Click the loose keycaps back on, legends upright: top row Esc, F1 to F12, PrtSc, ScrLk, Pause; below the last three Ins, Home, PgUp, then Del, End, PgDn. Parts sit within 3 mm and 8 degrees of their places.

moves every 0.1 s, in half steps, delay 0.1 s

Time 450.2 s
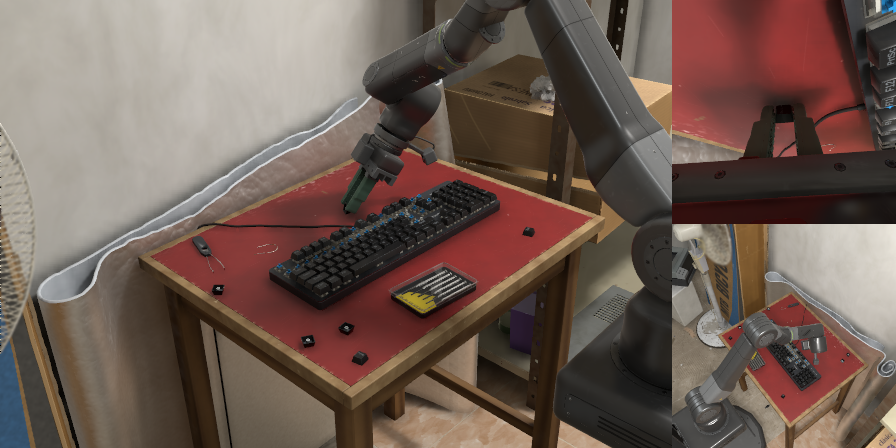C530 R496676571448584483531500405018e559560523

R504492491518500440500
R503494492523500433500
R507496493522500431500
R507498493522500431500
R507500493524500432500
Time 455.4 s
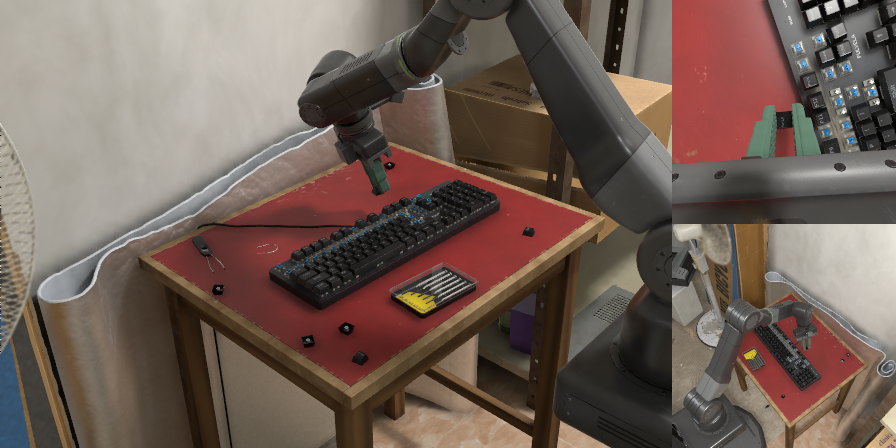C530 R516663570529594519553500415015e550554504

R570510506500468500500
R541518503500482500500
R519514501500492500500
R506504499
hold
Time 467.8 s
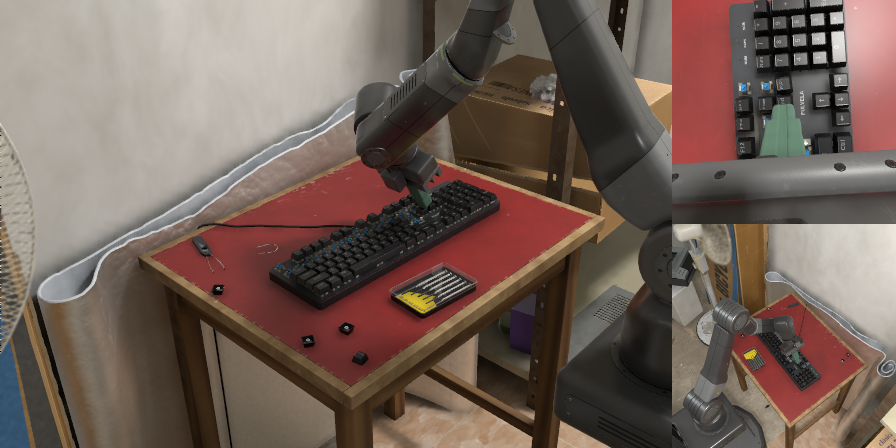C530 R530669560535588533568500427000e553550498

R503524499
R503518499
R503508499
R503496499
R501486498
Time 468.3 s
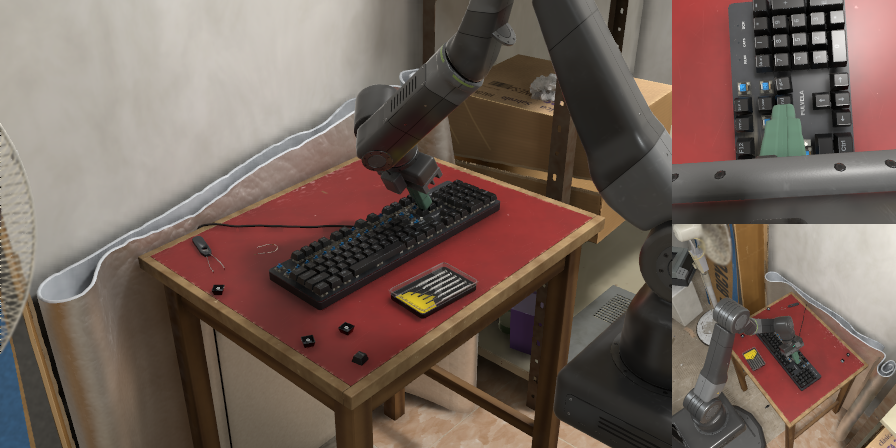C530 R530669560535587534568500427000e553550498

R501482498
R501488498
hold
hold
R495494518494514506527
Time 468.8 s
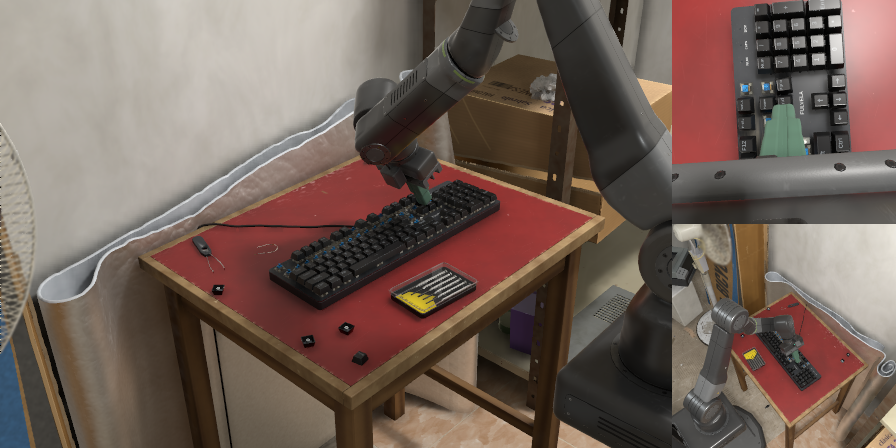C530 R530667560535588533568500427000e554549497

R489490538491528511500
R481492562488546518500
R475494577486558524500
R471498587488564528500
R471500587492564531500
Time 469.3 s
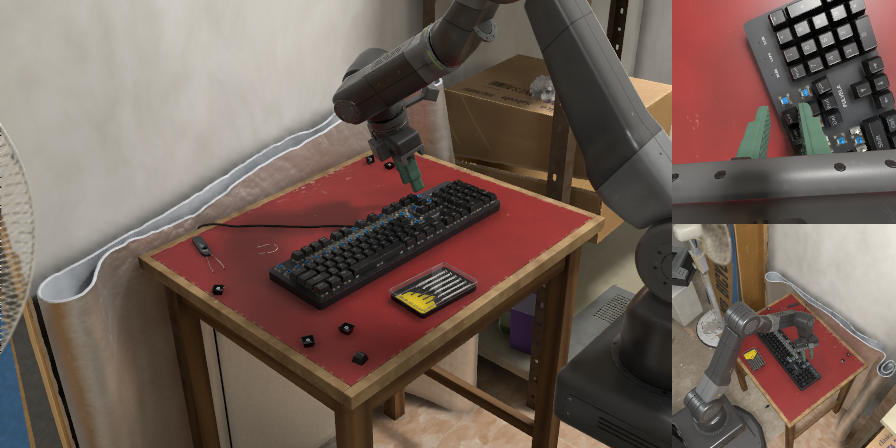C530 R524666577527596509531500405027e553556511

R472500585495564530500
R472502585499564531500
R472504585503564531500
R472506585506564530500
R472506585509562530500
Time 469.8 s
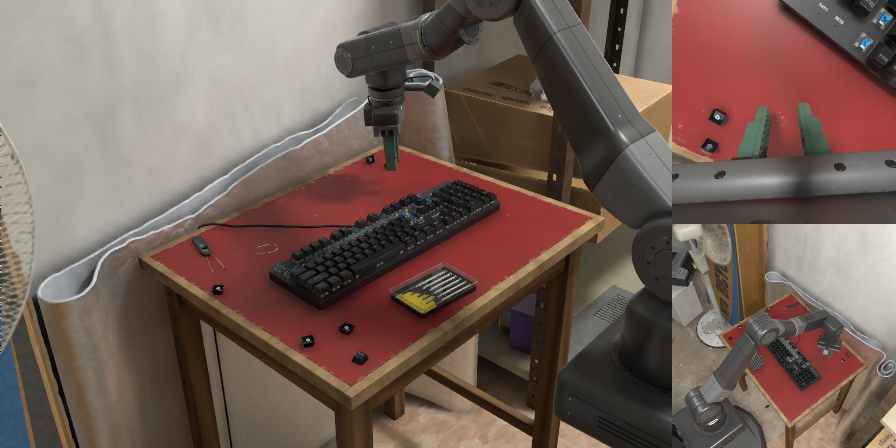C530 R518667598504600499478500403027e555564524

R472508585513562528500
R472510585517564525500
R473514580519562525500
R477514567518550519500
R483512547516536513500
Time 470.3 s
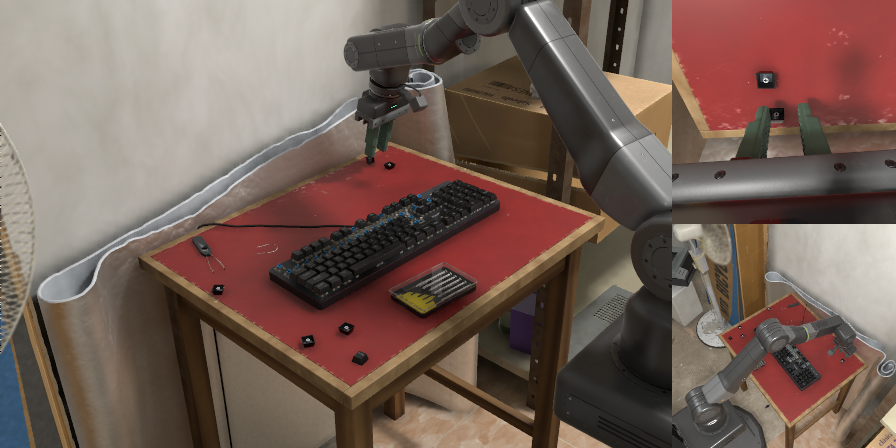C530 R510670622483597518425500433027e555573535

R492508523508520506500
R497502505503506502500
R500496500
hold
R501500498
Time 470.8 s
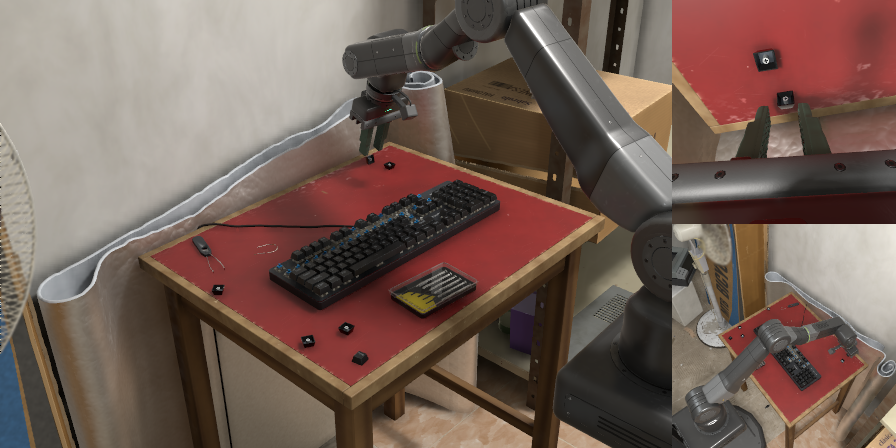C530 R508671625482596523420500440027e554575535

R501508496500496500500
R499514494500490500500
R499516494500488500500
R501514496500490500500
R501508496500494500500
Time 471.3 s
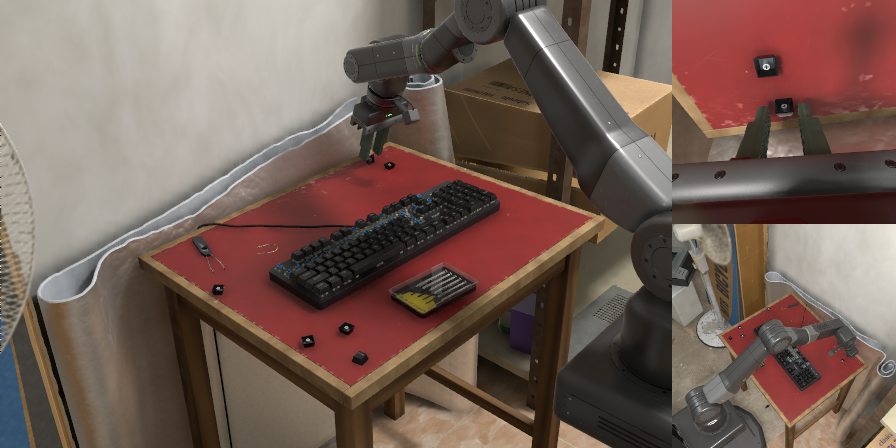C530 R508675624481596522425500434027e554576536

hold
hold
hold
R501498498502500501488
hold
hold
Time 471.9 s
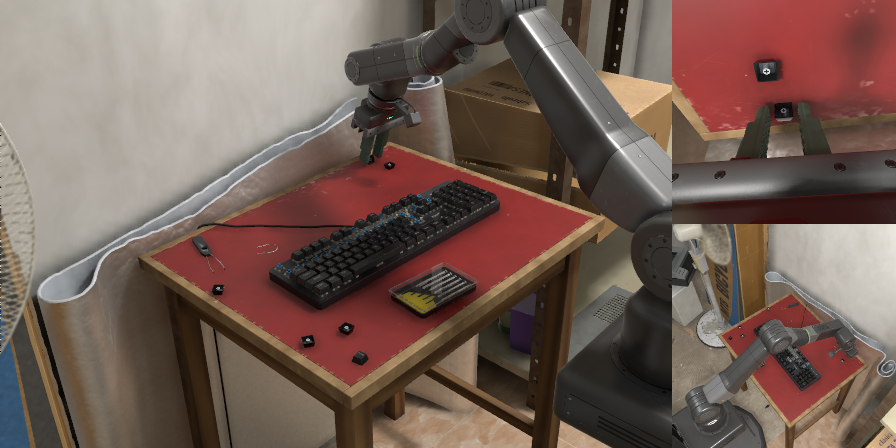C530 R508675624480595522425500434027e554576536

hold
hold
hold
R505492496500496500500
R512482489500490500500
R531474475500476500500
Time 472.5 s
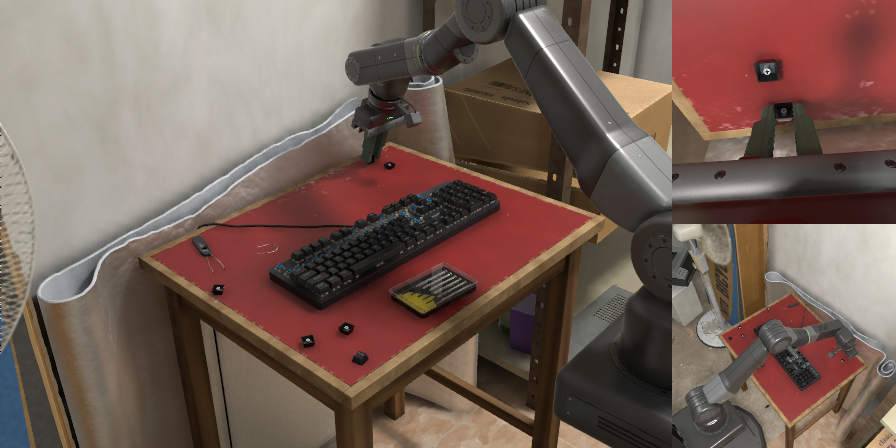C530 R509675624480595522427500432017e555574536

R553470456500456500500
R571478444501442498500
R580492438501436498500
R573510441500440500500
R562524450500448500500
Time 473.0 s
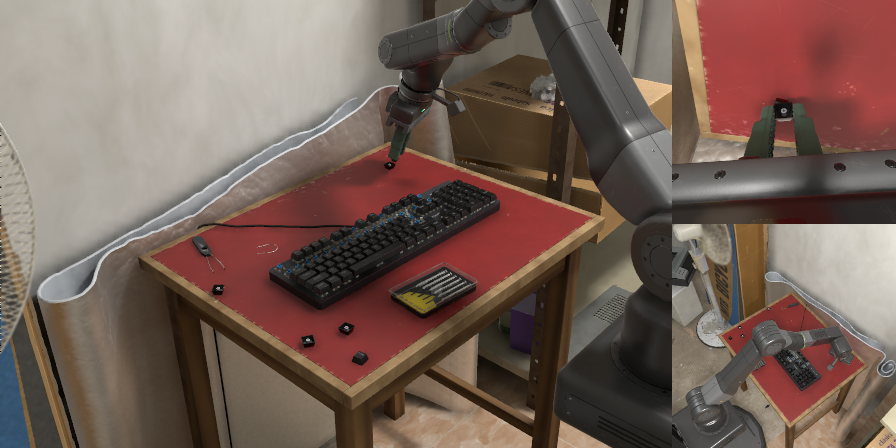C530 R523670613473595513459501409017e565563531

R543530464500464500500
R522522481498482499500
R507510493
R501502498500498500500
R501502498
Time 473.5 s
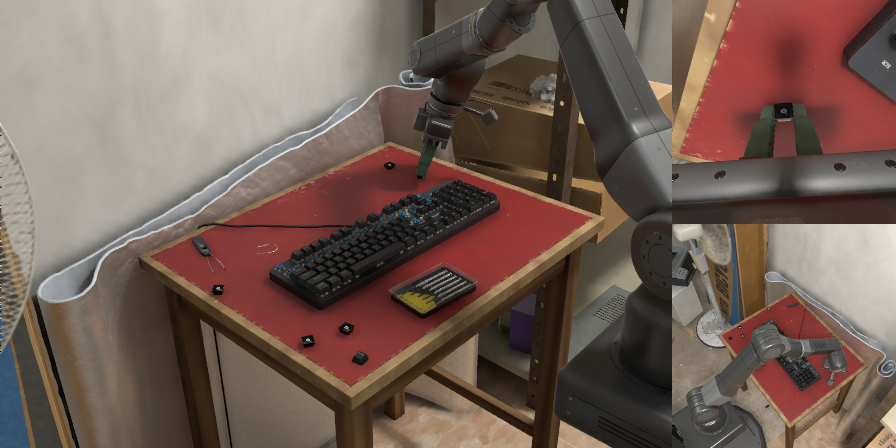C530 R533675605470595504486500401017e570561532

hold
hold
R501498498500500500500
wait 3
R498498499500500500510
hold
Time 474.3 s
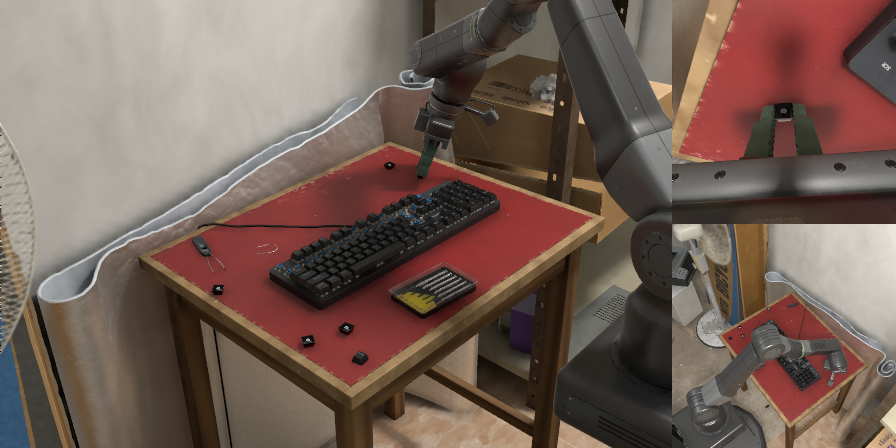C530 R533675605470595504486500401017e571561532

hold
hold
R501498498
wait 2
R501498498499502487500
R501496498496502473500
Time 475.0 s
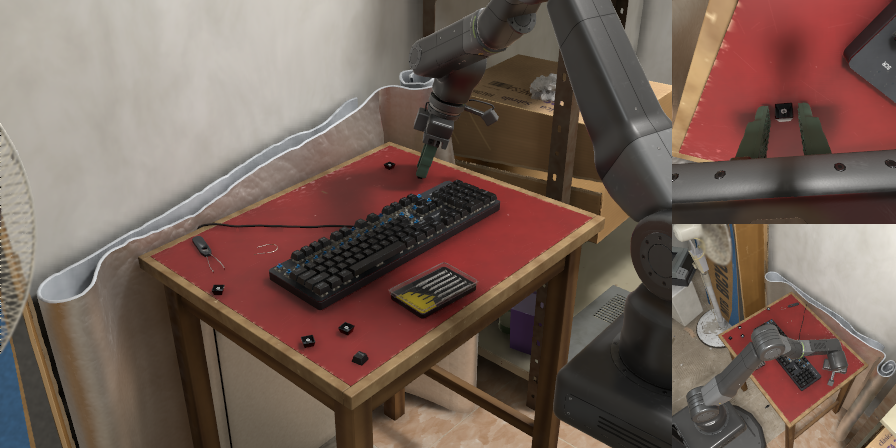C530 R533675605470595504486500401027e571561532

R497494498494500458500
R498494499492500447500
R497498498492500440500
R499500497490500438500
R499502497492500440500
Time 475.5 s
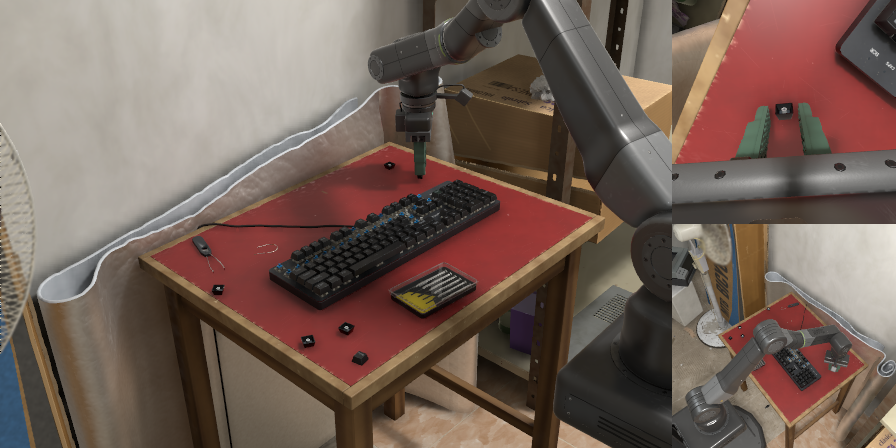C530 R532674605509600499485500401027e559569533

R501506498492500444500
R501508498494500458500
R501508498496500473500
R501504498499500487500
hold
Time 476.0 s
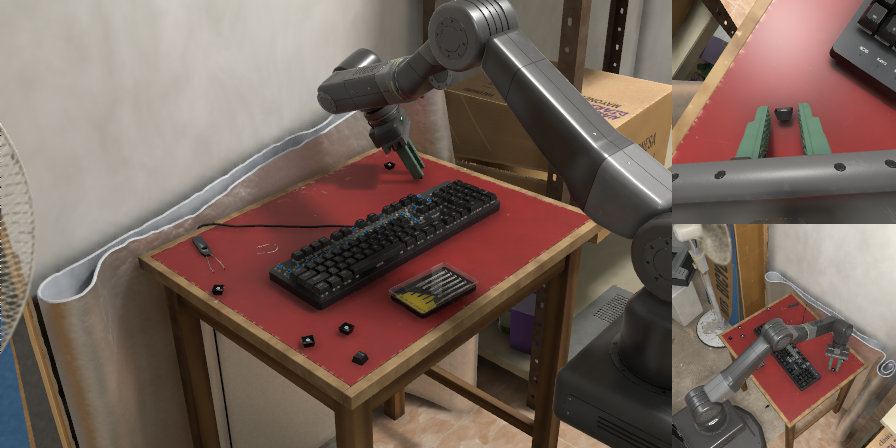C530 R532676605551586493485500401027e544587537

hold
hold
R501498498500500500488
hold
hold
hold
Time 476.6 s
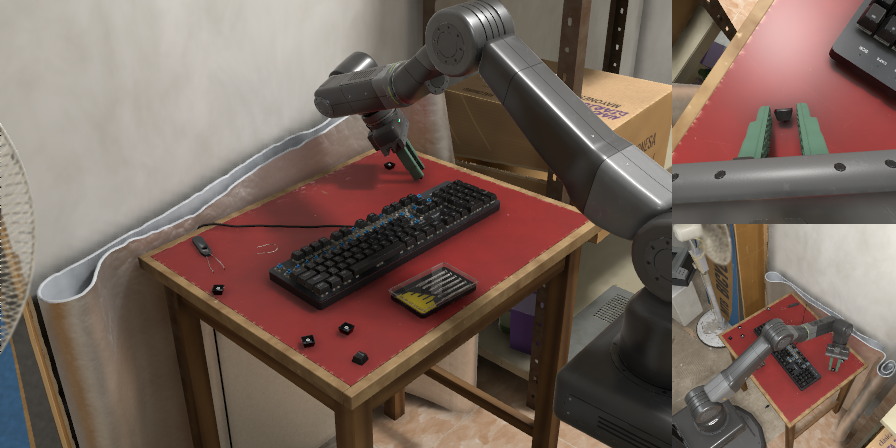C530 R532676605552585493485501401017e544588537

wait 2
R499496497499500504500
R501492496499502512500
R501488491504502527500
R497486486509500544500
R495488482510500557500
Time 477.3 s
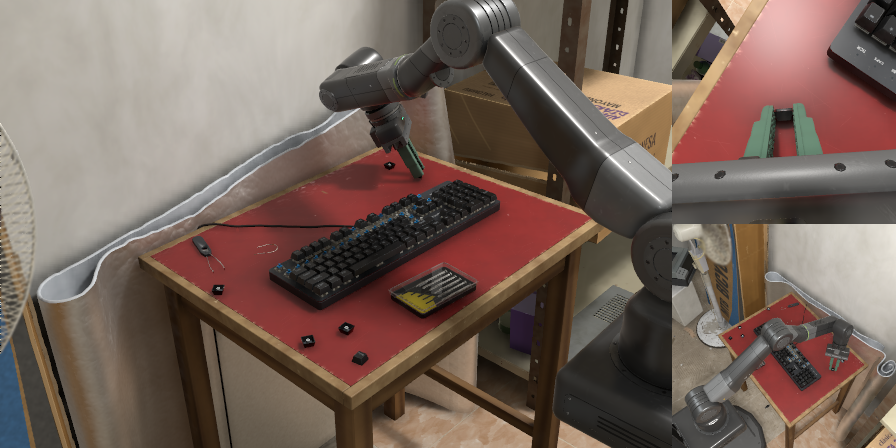C530 R532675604539592494484500401017e550577534

R493492481510500562500
R495496482510500564500
R495496482510500564500
R496498481510500564500
R494498479510500564500
